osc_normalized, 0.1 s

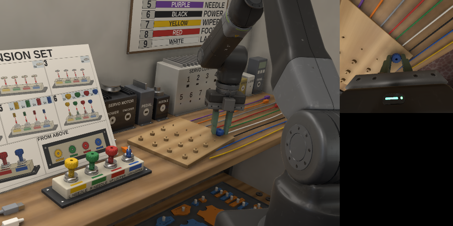R 614 -59 32, -1 0 -100, -8 -100 0, 28. Base. Camera -448 431 492, 90 -28 -34, -25 -96 11

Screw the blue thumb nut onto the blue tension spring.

[0.000, 0.000, 0.000, 0.000, 0.000, 0.000, 0.77, 0.000, 0.000, 0.000]
